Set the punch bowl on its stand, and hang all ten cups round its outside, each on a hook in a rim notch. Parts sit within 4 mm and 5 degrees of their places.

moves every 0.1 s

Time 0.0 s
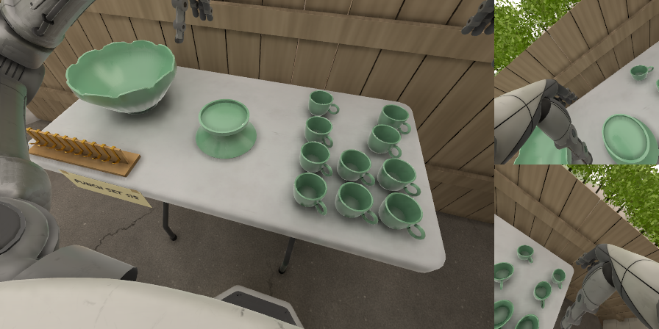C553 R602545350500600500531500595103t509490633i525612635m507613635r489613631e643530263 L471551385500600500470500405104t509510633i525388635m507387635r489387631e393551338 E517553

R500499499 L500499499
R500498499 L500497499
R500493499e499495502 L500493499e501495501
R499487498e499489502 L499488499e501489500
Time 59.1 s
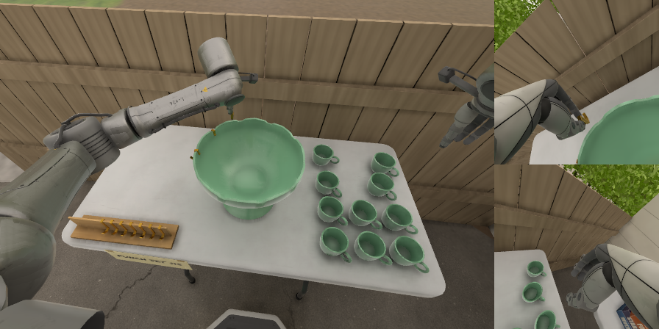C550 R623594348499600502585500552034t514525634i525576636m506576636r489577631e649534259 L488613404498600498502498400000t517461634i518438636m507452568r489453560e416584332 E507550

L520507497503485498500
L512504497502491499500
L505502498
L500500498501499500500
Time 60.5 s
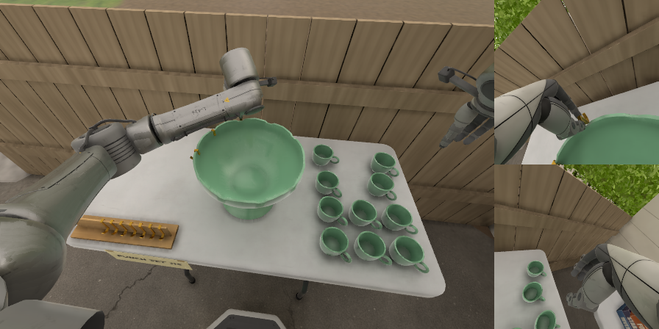C550 R623594348499600502585500552034t514525634i525576636m506576636r489577631e649534260 L494616403500600500518500402000t517461634i518438636m507452568r489453560e424588332 E507550

L497506495499496500500
L497508495499496500500
L498509496e501502499
L499508497500499500500
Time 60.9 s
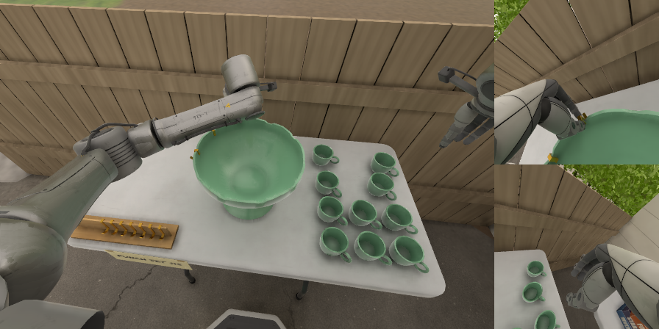C550 R623594348499600502585500552034t514525634i525576636m506576636r489577631e649534260 L493620402500600499523499403000t517461634i518438636m507452568r489453560e425590331 E507550

L499507498
L499508499
L499506499
L498503499
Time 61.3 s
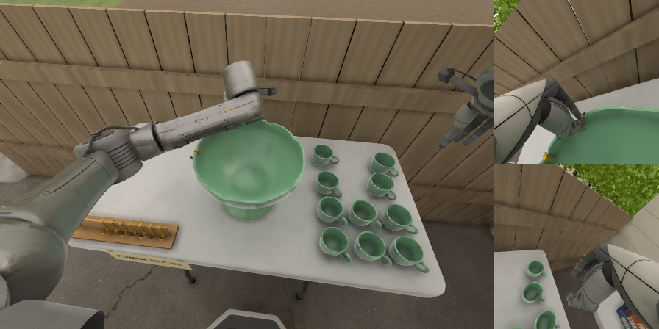C550 R623594348499600502585500552034t514525634i525576636m506576636r489577631e649534260 L493623401500600499524499403000t517461634i518438636m507452568r489453560e425591330 E507550

L498501499
hold
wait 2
L499500499t501494498i501506498
Lt500499500i500501500
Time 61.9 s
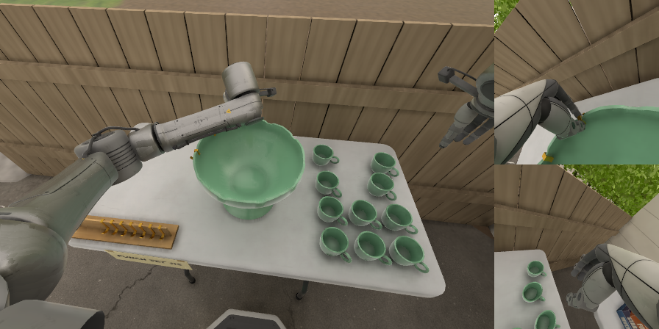C550 R623594348499600502585500552034t514525634i525576636m506576636r489577631e649534260 L493624402500600499524499403000t517461634i518438636m507452568r489453560e424591330 E507550

Lt500501500i500499500
L499498499
L499494499t500501500i500499500
L499489499
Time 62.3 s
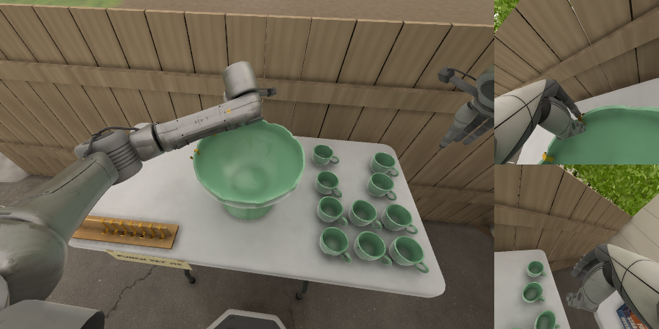C550 R623594348499600502585500552034t514525634i525576636m506576636r489577631e649534260 L493623402500600499524499403003t516463634i518436636m507452568r489453560e425591330 E507550

L498481499500501500500t499505500i499495500m500500501
L496475499500502500500t499508499i499492499m500500502r500502505
L492474498499506501500t499508500i499492500m500501508r500503507
L487478498498511502500i499495500m500501505r500503507
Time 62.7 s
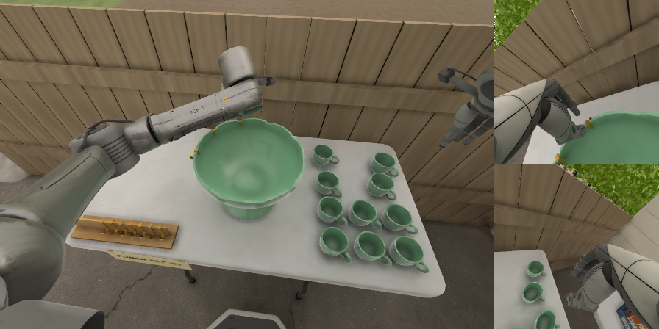C550 R623594348498600502585500552034t514525634i525576636m506576636r489577631e649534260 L492614401499600498519499402013t515470634i517429635m507452571r489455565e423587332 E507550

L480486497496517503500m499501508r500501506
L475492496495521504500t500501500m499500506e470485498
L473498495495524504500r500500503
L472502494495525504500
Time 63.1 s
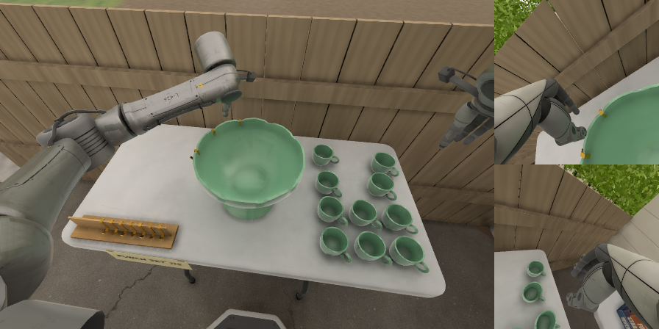C550 R623594348499600502585500552034t514525634i525576636m506576636r489577631e649534260 L482610400492599494490493401016t515472634i516426636m506453579r489457571e411581331 E507550

L472505492495525504500m500500501
L472506491495524504500m500500501
L471507491495524504500
L471508489495524504500
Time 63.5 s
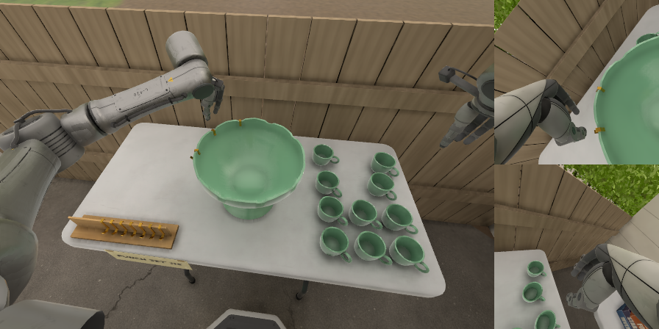C550 R623594348498600502585500552034t514525634i525576636m506576636r489577631e649534260 L470613397482598491455484412016t515472634i516426636m507453580r489457571e398578327 E507550

L471510487496524504500
L472510487496524504500
L472510485495524504500
L472511484496525503500
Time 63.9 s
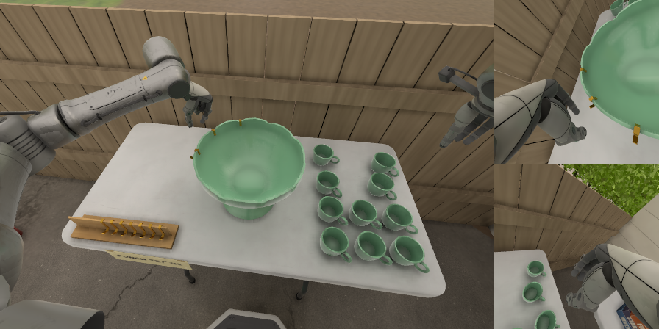C550 R623594348499600502585500552034t514525634i525576636m506576636r489577631e649534260 L458618391473596493428475435016t515472634i516426636m507453580r489457571e387575321 E507550

L472511483496525503500
L472512482496524503500
L473512480496524503500
L474513479496525502500
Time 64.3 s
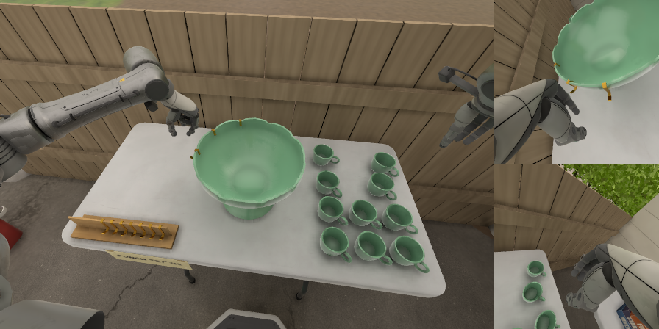C550 R623594348499600502585500552034t514525634i525576636m506576636r489577631e649534260 L446623384467595500411469467016t515472634i516426636m507453580r489457571e379572315 E507550

L475514478496525502500
L475514477496525502500
L475514476495525502500
L475513476495525501500
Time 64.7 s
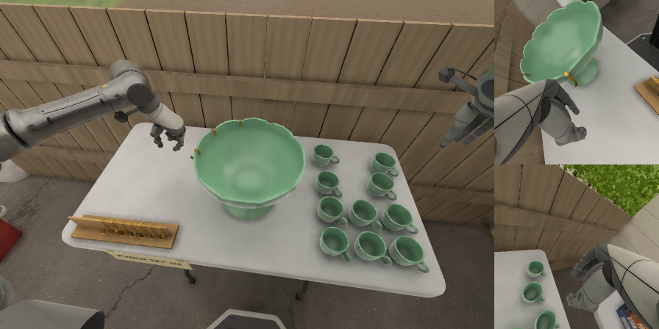C550 R623594348499600502585500552034t514525634i525576636m506576636r489577631e649534260 L435630375466594507406466504016t515472634i516426636m507453580r489457571e372571309 E507550

L475514476495524501500
L475514475495524500500
L475514474495525500500
L475513474495525499500
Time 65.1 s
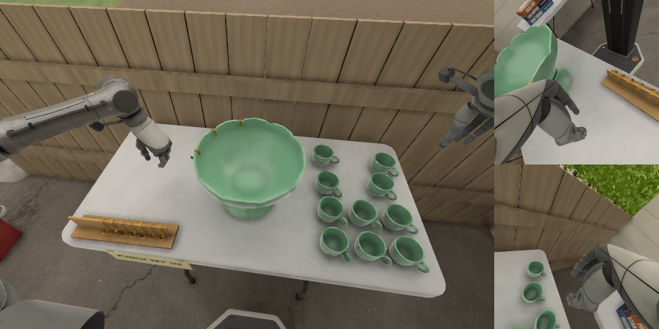C550 R623594348499600502585500552034t514525634i525576636m506576636r489577631e649534260 L425636365470595513414467540016t515472634i516426636m507453580r489457571e367569303 E507550

L474513474494525499500e492494491
L474513474494525499500e493494492
L474513474494524499500e493499490
L473512474494524498500e493501489
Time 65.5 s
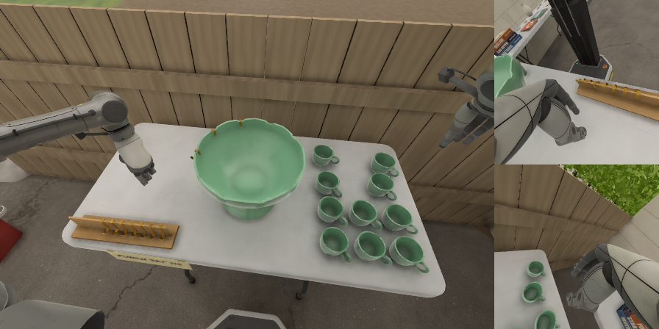C550 R623594348499600502585500552034t514525634i525576636m506576636r489577631e649534260 L414642354478596515435474571016t515472634i516426636m507453580r489457571e363567298 E507550

L473512474494525497500e494499491
L473512474493525497500
L473512474493524497500
L473511474493524497500
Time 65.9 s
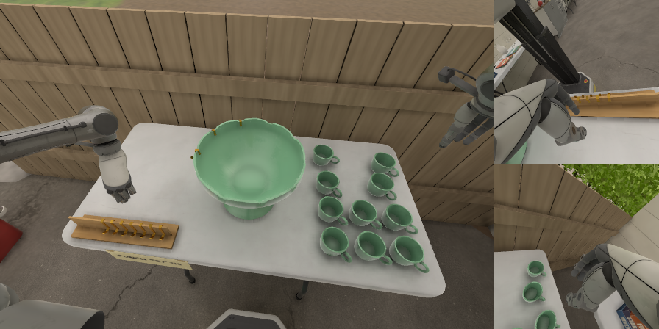C550 R623594348499600502585500552034t514525634i525576636m506576636r489577631e649534260 L403648343488599513464484592016t515472634i516426636m507453580r489457571e359566293 E507550

L473512474493524497500
L474512475493524497500
L476511477493522497500
L480510480494519497500
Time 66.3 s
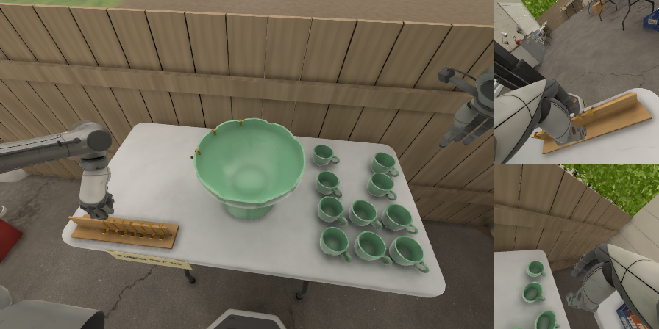C550 R623594348499600502585500552034t514525634i525576636m506576636r489577631e649534260 L392653332497600505498495600016t515472634i516426636m507453580r489457571e357566289 E507550

L486507486496513498500
L491503491497508499500
L496501495
L499500498
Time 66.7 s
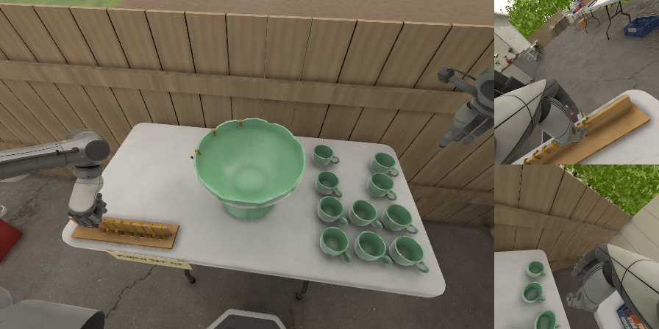C550 R623594348499600502585500552034t514525634i525576636m506576636r489577631e649534260 L387655328500600500512500599016t515472634i516426636m507453580r489457571e356566287 E507550

hold
hold
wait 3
L501499500
hold
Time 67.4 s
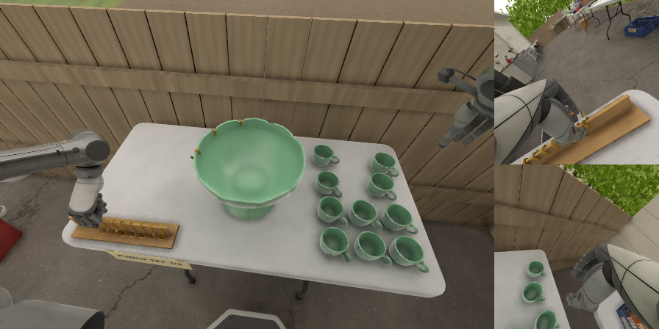C550 R623594348499600502585500552034t514525634i525576636m506576636r489577631e649534260 L387655328500600500512500599016t515472634i516426636m507453580r489457571e356566287 E507550

hold
hold
L500502498500501500500t501496500i500505500
L501506498t501495500i500506500
L501510498t501495500i500507500
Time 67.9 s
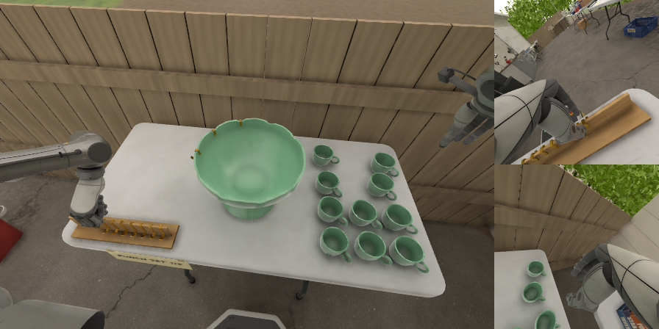C550 R623594348499600502585500552034t514525634i525576636m506576636r489577631e649534260 L388657328500600500513500599012t515469634i516430636m507453580r489457571e356567287 E507550

L501512498499501500500t501496500i501507500
L500510499t501496500i501507500
L500507499t501496500i501507500
Lt501496500i501507499
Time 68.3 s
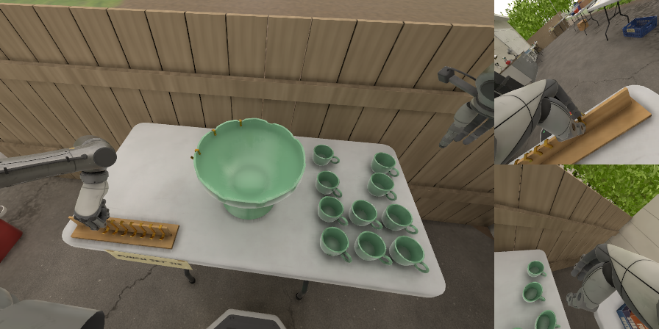C550 R623594348499600502585500552034t514525634i525576636m506576636r489577631e649534260 L388661328500600499513501599003t516464634i517438636m507453580r489457571e357570288 E507550

Lt500499500i500503499
Lt501495498i501506497m500500499r500500499
Lt501490496i501510496m500500497r500500497
Lt501487496i502513496
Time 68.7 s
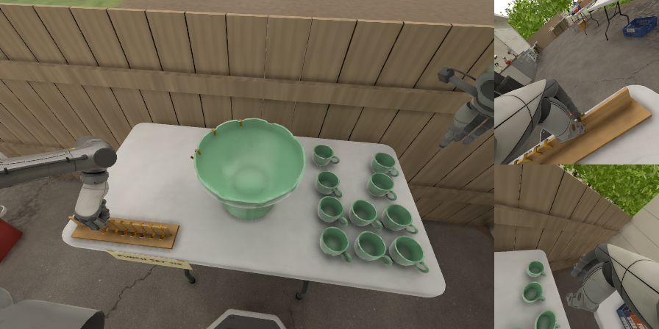C550 R623594348499600502585500552034t514525634i525576636m506576636r489577631e649534260 L388661328500600499513501599001t516464634i517440635m507453578r489457569e357570288 E507550

Lt501488496i502512496m500500497r500500497
Lt501488497m500500497r500500497
L500495499t501488497m500500497r500500497
L500490499t501488497m500500497r500500497
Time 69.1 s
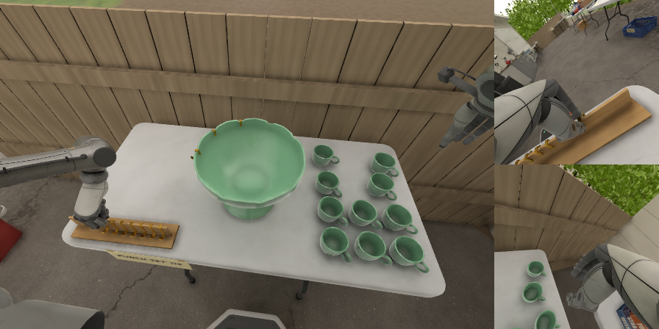C550 R623594348499600502585500552034t514525634i525576636m506576636r489577631e649534260 L388660328500600499513501599001t516463634i517440636m507453575r489457566e357570288 E507550

L500482499t501488496m500500497r500499497
L501474500t501488496m500500497r500499497
L502467501501498500500t501488496m500500497r500499497
L506464503501496500500t501488497m500500497r500499498
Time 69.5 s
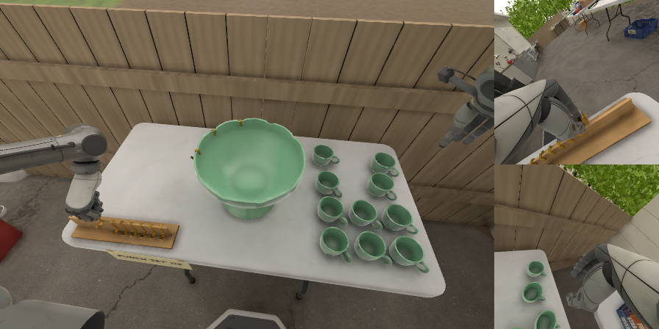C550 R623594348499600502585500552034t514525634i525576636m506576636r489577631e649534260 L389649328500600500512500599001t516463634i518440636m507453571r489455562e355563287 E507550

L515464509503492500500t501488497m500500497r500499498
L523465516504486500500t501488497m500499497r500498499
L532467522505481500500t501488496
L538469526506477501500t501488496
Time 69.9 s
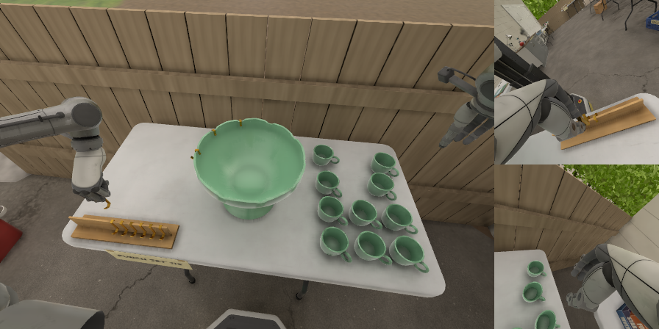C550 R623594348499600502585500552034t514525634i525576636m506576636r489577631e649534260 L400634337498600507489493599002t516463634i518440636m507451568r489453561e356558289 E507550

L541472529507476501500t501488496e511497521
L542474530507475500500t501488496
L542475530506475500500t501488496
L542476531506475499500t501488496
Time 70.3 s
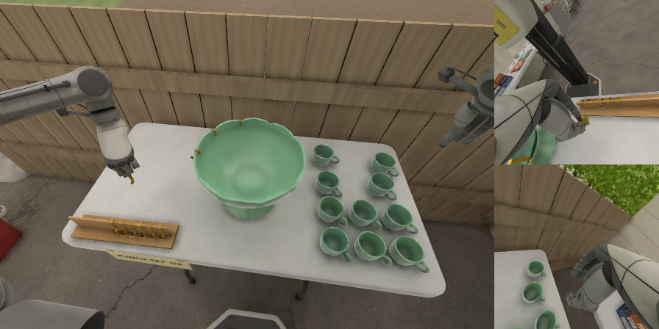C550 R623594348499600502585500552034t514525634i525576636m506576636r489577631e649534260 L418623350492599514454483587002t516463634i518440636m507451568r489453561e361557298 E507550

L542477532506475499500t501488496
L542478532505475499500t501488497
L542479533505474499500t501488497
L542479533505474498500t501488497
